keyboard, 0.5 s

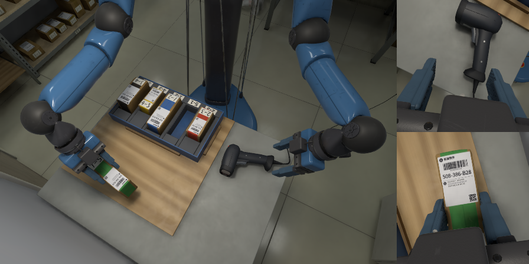R -282 623 205, 35 90 -26, -59 -1 -81, 44. L 203 618 232, -49 87 10, 19 0 98, 70. Base. Camera 1604, -3 89 46, 100 4 0

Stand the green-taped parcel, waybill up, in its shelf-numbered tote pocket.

R> d62 r33 w68 e25 x10
